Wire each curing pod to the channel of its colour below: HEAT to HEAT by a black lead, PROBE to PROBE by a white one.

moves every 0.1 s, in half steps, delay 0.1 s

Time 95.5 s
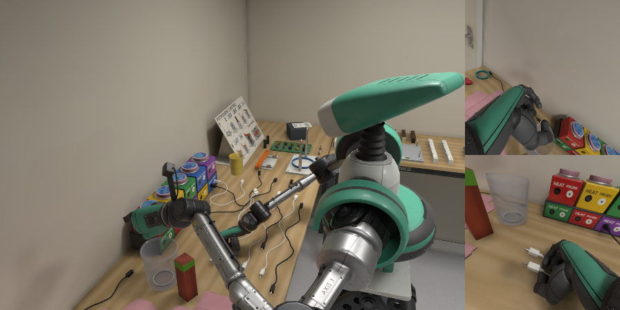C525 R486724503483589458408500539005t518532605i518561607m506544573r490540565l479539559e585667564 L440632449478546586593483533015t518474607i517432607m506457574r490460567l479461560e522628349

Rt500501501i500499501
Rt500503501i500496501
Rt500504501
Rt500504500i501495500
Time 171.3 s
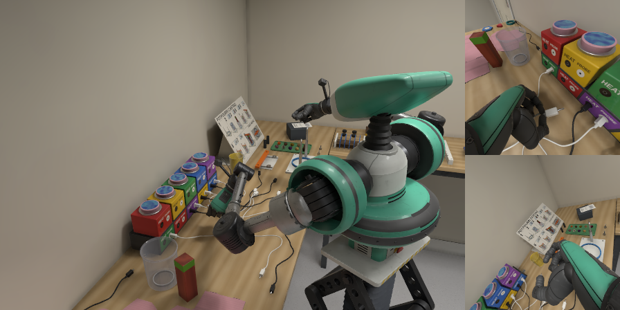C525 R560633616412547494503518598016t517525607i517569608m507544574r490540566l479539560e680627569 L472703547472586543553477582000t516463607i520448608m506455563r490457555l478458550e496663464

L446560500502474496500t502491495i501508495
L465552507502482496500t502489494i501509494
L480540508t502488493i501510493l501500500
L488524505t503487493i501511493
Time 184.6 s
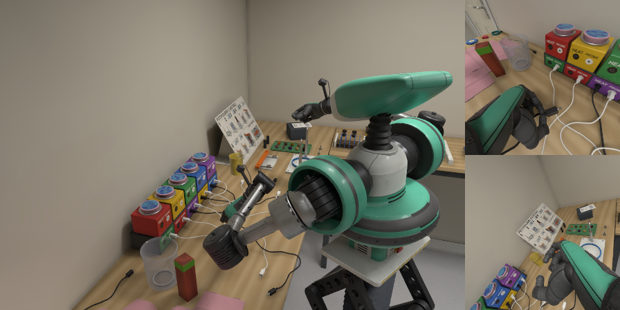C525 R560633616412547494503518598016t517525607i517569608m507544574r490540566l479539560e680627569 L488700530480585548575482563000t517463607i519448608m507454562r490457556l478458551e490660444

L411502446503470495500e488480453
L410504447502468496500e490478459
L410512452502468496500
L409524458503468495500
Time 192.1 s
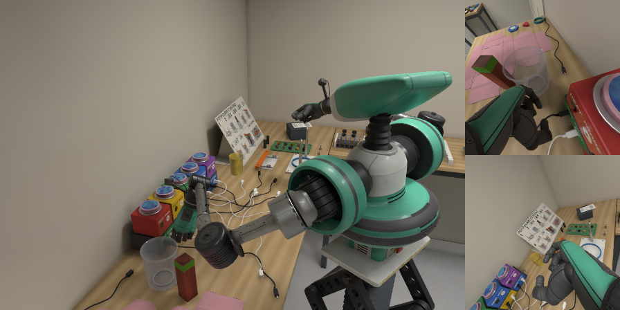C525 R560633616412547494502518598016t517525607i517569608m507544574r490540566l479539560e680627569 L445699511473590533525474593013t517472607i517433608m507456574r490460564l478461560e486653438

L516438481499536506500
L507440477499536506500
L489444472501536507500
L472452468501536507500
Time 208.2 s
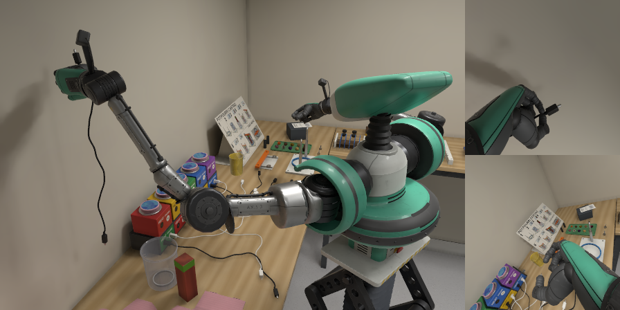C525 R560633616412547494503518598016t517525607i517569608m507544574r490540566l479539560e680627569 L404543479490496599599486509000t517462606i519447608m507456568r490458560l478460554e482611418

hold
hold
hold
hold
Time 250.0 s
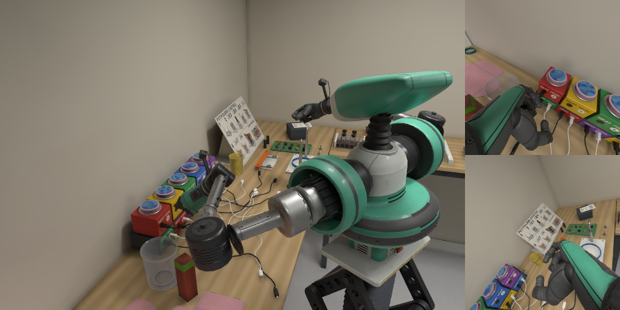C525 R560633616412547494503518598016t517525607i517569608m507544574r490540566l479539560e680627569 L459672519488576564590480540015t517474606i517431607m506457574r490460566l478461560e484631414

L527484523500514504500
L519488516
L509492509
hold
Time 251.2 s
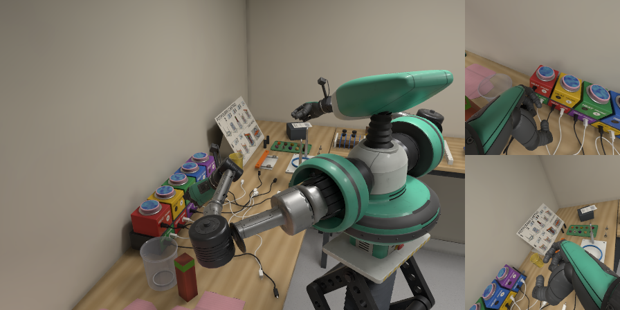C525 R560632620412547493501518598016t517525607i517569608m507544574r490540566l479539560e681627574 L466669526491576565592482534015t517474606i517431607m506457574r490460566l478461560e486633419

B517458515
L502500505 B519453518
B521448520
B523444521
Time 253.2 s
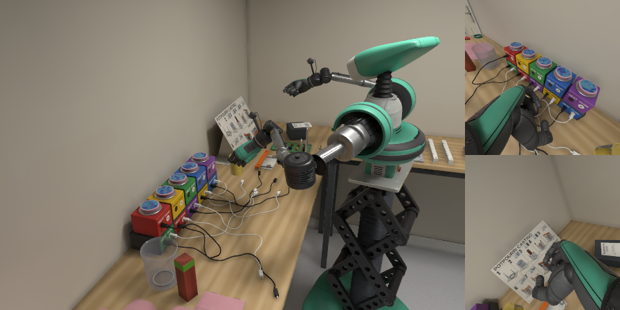C525 R564633713417546468474518595016t517525607i517569608m507544574r490540566l479539560e693627702 L500669597473576559580483558015t517474606i517431607m506457574r490460566l478461560e549633499

L498500495502500501500
hold
hold
hold
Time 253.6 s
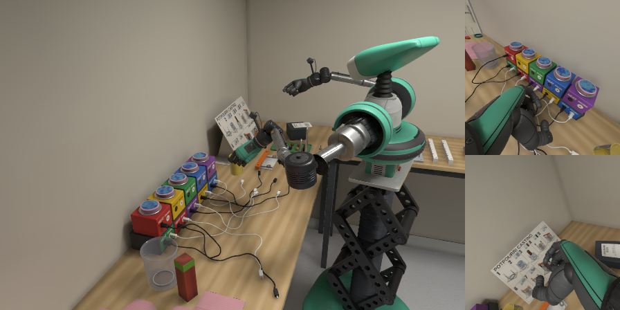C525 R564633713418547468473518595016t517525607i517569608m507544574r490540566l479539560e693627704 L500669597473575560579483558015t517474606i517431607m506457574r490460566l478461560e550633500

L503498504
hold
hold
hold
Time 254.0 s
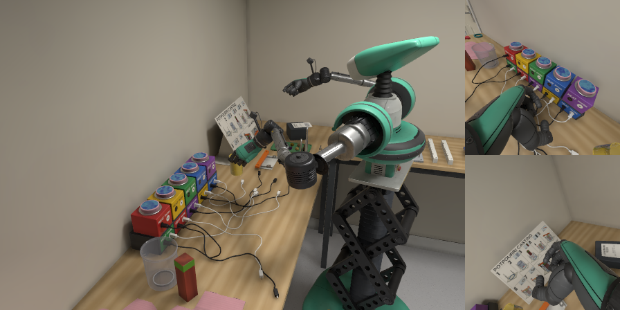C525 R564633714418547468473518595016t517525607i517569608m507544574r490540566l479539560e693627704 L500669598473575560579483558015t517474606i517431607m506457574r490460566l478461560e550633500

hold
Lt500501502i499498504
Lt501508511i498489513
Lt500522517i497475517
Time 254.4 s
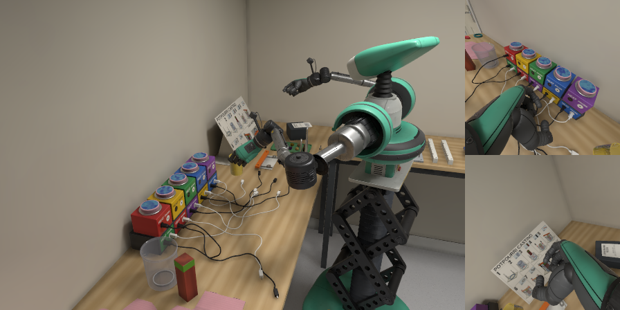C525 R564633713418547468473518595016t517525607i517569608m507544574r490540566l479539560e693627704 L500669597473575560579483558017t517475608i517430610m506457574r490460566l478461560e550633500

Lt500531514i499469511
Lt500529506i501479504
Lt498516500i501489498
Lt497507499
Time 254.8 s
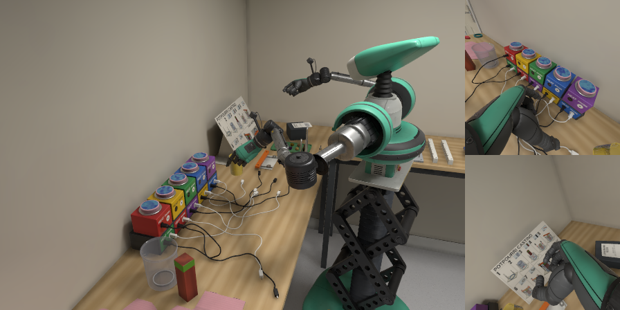C525 R564633713418547468473518595016t517525607i517569608m507544574r490540566l479539560e693627704 L500669597473575560579483558067t518508624i515397625m506457574r490460566l478461560e550633500

Li500497499
hold
Lt500498500i500501500
L506492501t500493501i500508501
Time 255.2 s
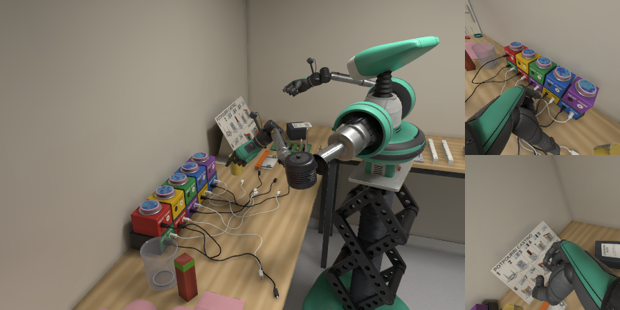C525 R564633713418547468473518595016t517525607i517569608m507544574r490540566l479539560e693627704 L500669597473575560579483558070t515512623i515396624m506457574r490460566l478461560e550633500

L515482505t500488501i500512501
L529496510499512502500t500485501i500508499
L541524516497526505500t500487500
L547546517497532505500t500488500i500506499
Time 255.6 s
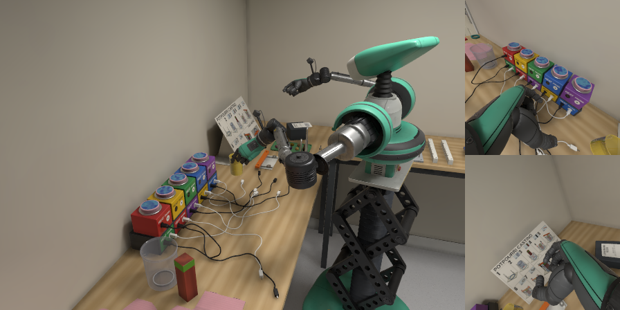C525 R564633713418547468473518595016t517525607i517569608m507544574r490540566l479539560e693627704 L504668599475576561583484554049t515497625i515410626m506457574r490460566l478461560e550632500

L545554516497534505500t500488500i500511500
L544554516497536505500t500488500i499513500
L546554515497536505500t500490500i499512500
L547554513497536505500t500498500i500503500l500500499
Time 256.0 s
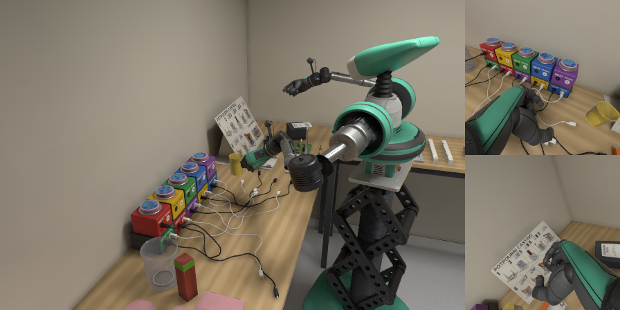C525 R564633713418547468473518595016t517525607i517569608m507544574r490540566l479539560e693627704 L515680603488576563595489531029t515483624i515422625m506457574r490460566l478461560e553633497

L548554511497534505500t500503500i500501500
L549552509497534505500t500499500i500503500l501500500
L550548508497536505500t501495499i501507499m500500499r500500499l501500500
L552548504497536505500t500499500i500501500m500499500r500500499
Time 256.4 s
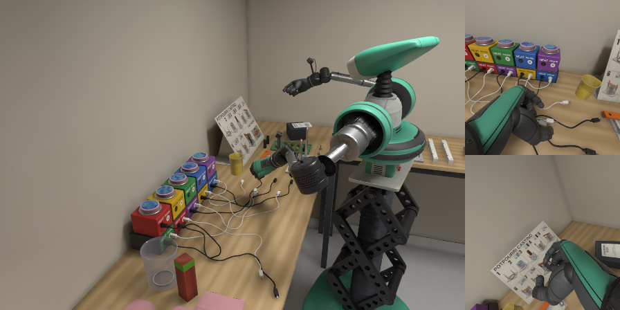C525 R564633713418547468473518595016t517525607i517569608m507544574r490540566l479539560e693627704 L526691606502578563600494505026t515482624i515426625m506457574r490460566l479461559e556634494

L554546500497534505500t500499500i500501500r500499500
L553546498497534505500t501491499i501508499m500500499r500500499l500500499
L551550497497534505500t500498500i500501500m500500501r500500501l500500501
L542550497497530505500
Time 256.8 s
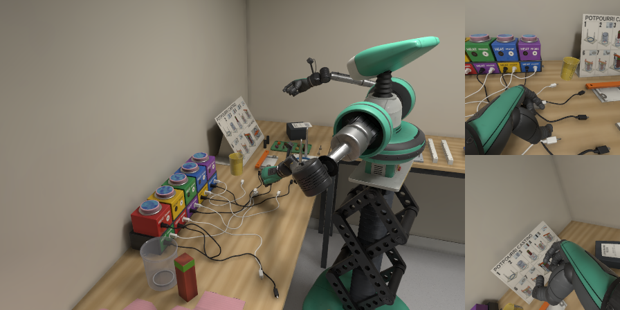C525 R564633713418547468473518595016t517525607i517569608m507544574r490540566l479539560e693627704 L537702606514580559598498479017t516476624i516432625m506456573r490460565l479461559e557635492

L533548497498522504500m500500501l500500501
L521540497499512502500
L513528497
L505514498
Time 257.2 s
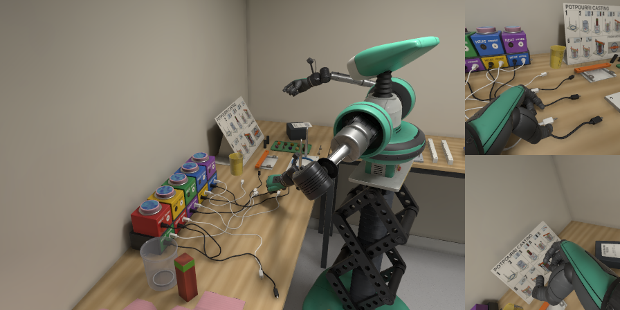C525 R564633713418547468473518595016t517525607i517569608m507544574r490540566l479539560e693627704 L544712605520581555594500466021t515478624i515428625m506456575r490460567l479461560e558638493

hold
hold
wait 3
L499508502t500498500
L497518505t500495500i500504500
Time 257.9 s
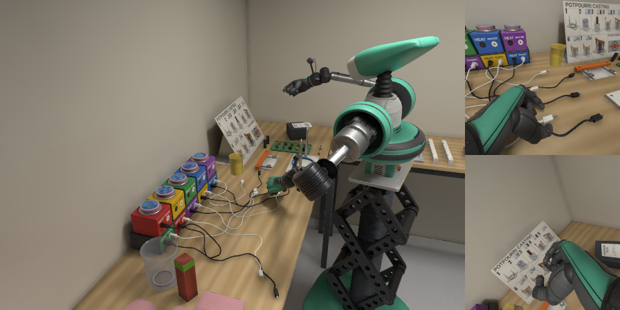C525 R564633713418547468473518595016t517525607i517569608m507544574r490540566l479539560e693627704 L544713605520581555594500466021t515478624i515428625m506456575r490460567l479461560e558639493

L497520505t500495500
L500518504t500495500i500504500e495510509
L501518503i500504500e495508509
L499514502t500497499i500503499m500500499r500500499l500500499e497506505
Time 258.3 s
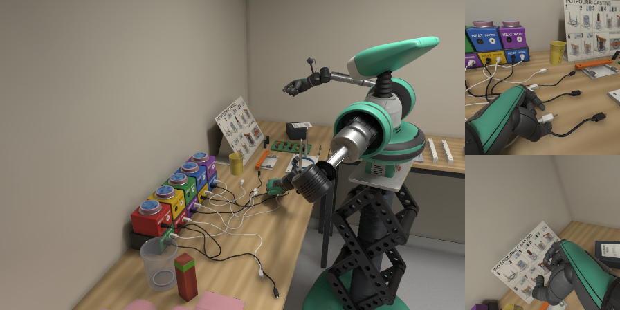C525 R564633713418547468473518595016t517525607i517569608m507544574r490540566l479539560e693627704 L544717606520581555594500466014t515473624i516432625m506457574r490460567l479461560e558641495

L500512500t501490497i501511497m500500497r500500497l500500498
L500508500t500499500i500502500m500499500r500500499l501500500
Lt500492498i501508498m500500499r500500499l501500499
Lt500486496i502513496m500500497r500500497l501499498
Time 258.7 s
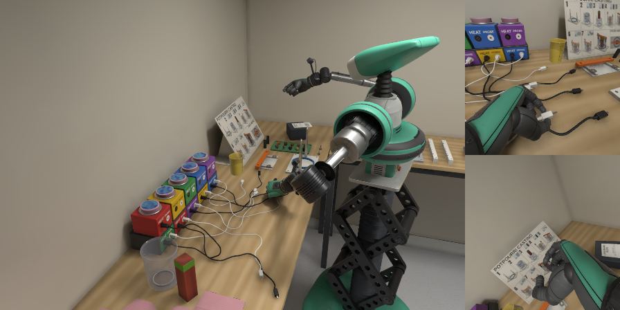C525 R564633713418547468473518595016t517525607i517569608m507544574r490540566l479539560e693627704 L544719606520581555594500466004t517467623i516440624m506456573r490460565l479461559e557643496

Lt501481493i503518493l501500497
Lm500500497r500500497
Lt500482493m500500497r500500497l500500498
Li502516493m500500497l500500498
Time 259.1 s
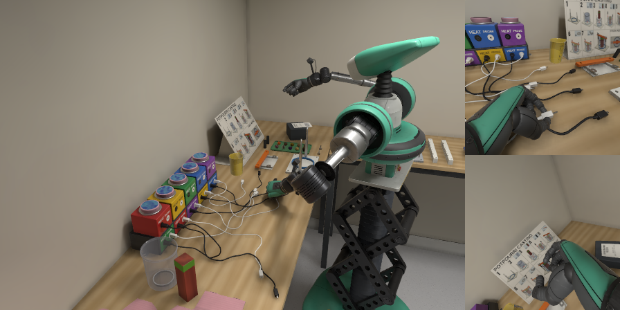C525 R564633713418547468473518595016t517525607i517569608m507544574r490540566l479539560e693627704 L544719606520581555594500466000t517465623i517442623m506456570r490460562l479461556e557643496

Lt500482493i502517493m500500497r500500497l500500498
Lm500500497r500499497l500499498
hold
L500498500i501518493m500500497r500499498l500499498
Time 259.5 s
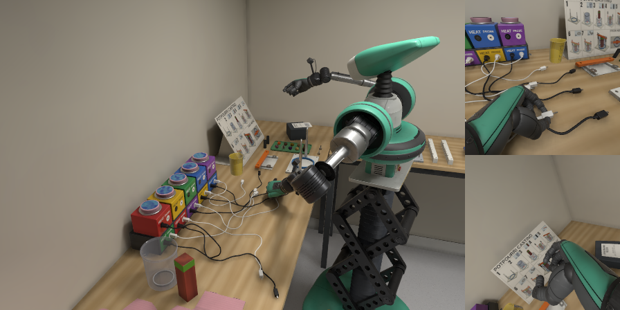C525 R564633713418547468473518595016t517525607i517569608m507544574r490540566l479539560e693627704 L544719606520581555594500466000t517464622i518442624m506456566r490460559l479461554e557643496

L504480502
L511462505t501485495i501515494m500499498r499499499l500499498
L533458515t501492498i501508497r499499499
L552468522502500501500t501494499i501506498l500499499
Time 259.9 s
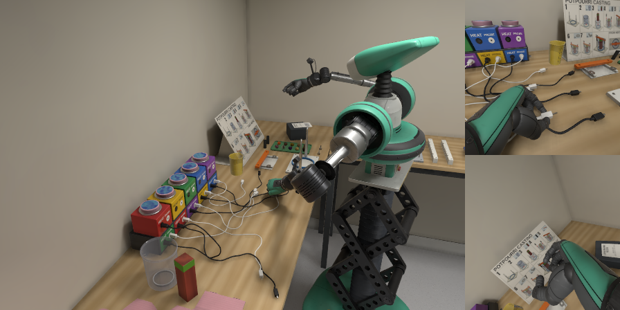C525 R564633713418547468473518595016t517525607i517569608m507544574r490540566l479539560e693627704 L545715607520581555594500466000t516464623i516442624m506456563r490459557l478459552e557641495

L555496524r500499499
L545522521i501506498
L528530512t501492498i501507498
L509526505
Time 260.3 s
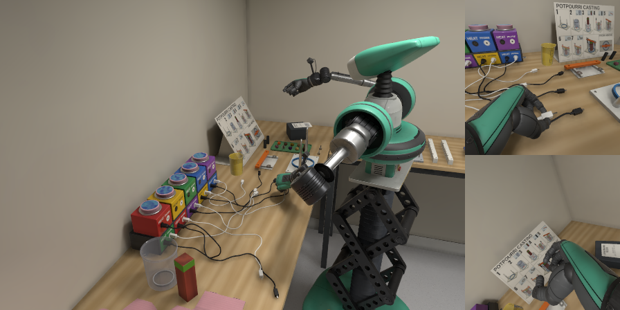C525 R564633713418547468473518595016t517525607i517569608m507544574r490540566l479539560e693627704 L556714612520581556594500466002t516465623i516442624m506455563r490458556l478458551e557646498

L502516501
hold
hold
hold
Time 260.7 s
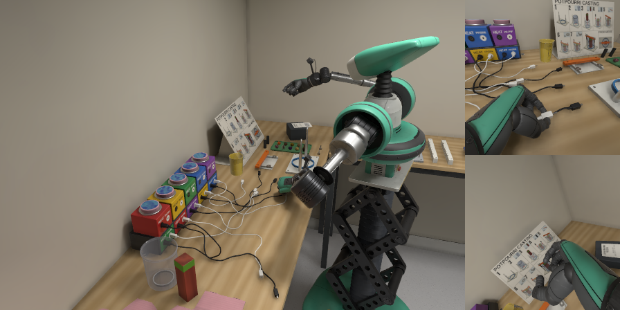C525 R564633713418547468473518595016t517525607i517569608m507544574r490540566l479539560e693627704 L557718612520581556594500466002t516465623i516441624m506455563r490458556l478458551e558649499

Lt501496499i501504499
Lt500501500i500501500
Li500499500
Lt500502500i500498500
hold
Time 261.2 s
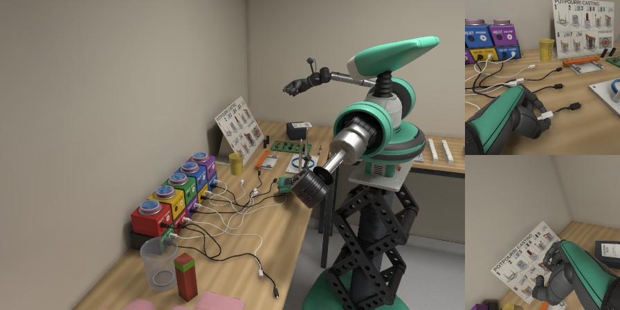C525 R564633713418547468473518595016t517525607i517569608m507544574r490540566l479539560e693627704 L557718612520581556594500466004t516466624i516440625m506455563r490458556l478458551e558649499

hold
L498488499t500506500i500495500m500500502r500501502l500501501
L499468497t499510500i499491500m500503504r500503503l501503503
L499450497t499509501m500501509r500502506l501502505
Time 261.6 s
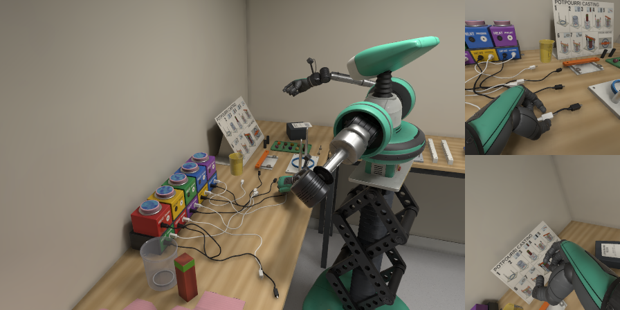C525 R564633713418547468473518595016t517525607i517569608m507544574r490540566l479539560e693627704 L557716612520581556594500466009t516470624i516436625m506455564r490458557l478459551e558649498

L498438495t499506501i499494501m500501507r500501504
L498438495m500499506r500500503l500500502
L498450495m500500502r500500502l500499503
L499470497m500500502r500500502
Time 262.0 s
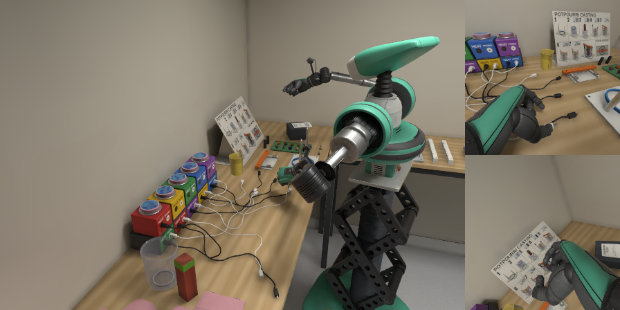C525 R564633713418547468473518595016t517525607i517569608m507544574r490540566l479539560e693627704 L556703611520581556594500466020t515478625i515428626m507457572r490460562l478461556e557642495

L498486499m500500502r500500502
Lr500500502l500500501
Lr500500502
Lr500500502l500501501
Lt500501500i500499500
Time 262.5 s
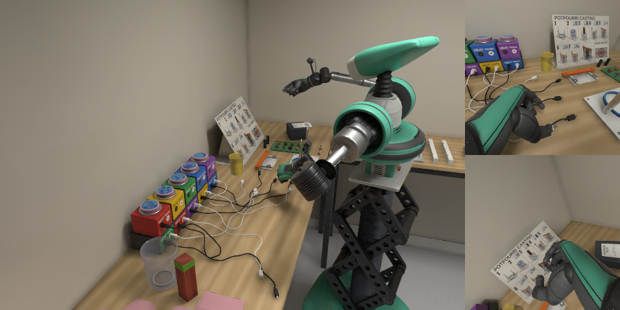C525 R564633713418547468473518595016t517525607i517569608m507544574r490540566l479539560e693627704 L556701611520581556594500466021t515478625i515428626m507457574r490460565l478460559e557640494

Lt500508501i499490501
Lt500520501i499478501
Lt500529499i500471498l501500500
Lt500526497i501477496
Li501488497
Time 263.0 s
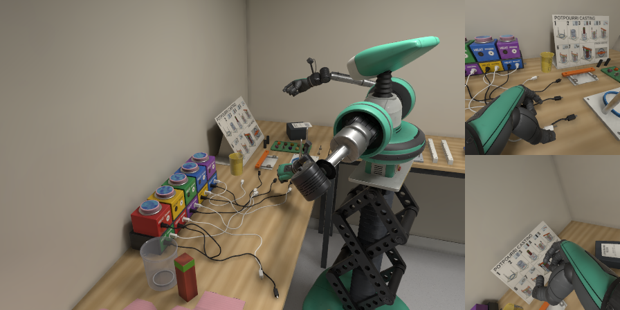C525 R564633713418547468473518595016t517525607i517569608m507544574r490540566l479539560e693627704 L556701611520581556594500466050t515496626i514407627m507457574r490460566l478461559e557640494

hold
hold
hold
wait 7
L489484503t500491502i500508502
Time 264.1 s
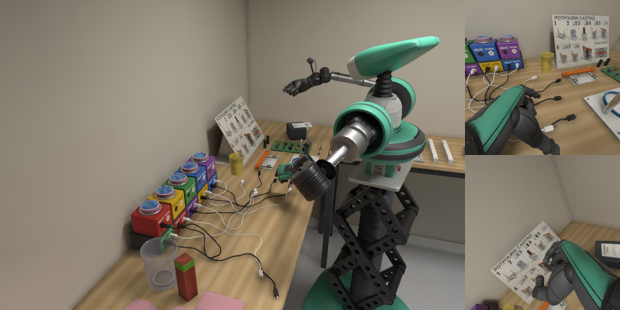C525 R564633713418547468473518595016t517525607i517569608m507544574r490540566l479539560e693627704 L556701611520581556594500466071t515512623i515395624m507457574r490460566l479461559e557640494

L479476505499500502500t500486502i500514502
L477502502492500503500t501485499i500516497
L479540496486500506500t500489495i500511494e489514517
L492564494483500507500t500490489i500510487
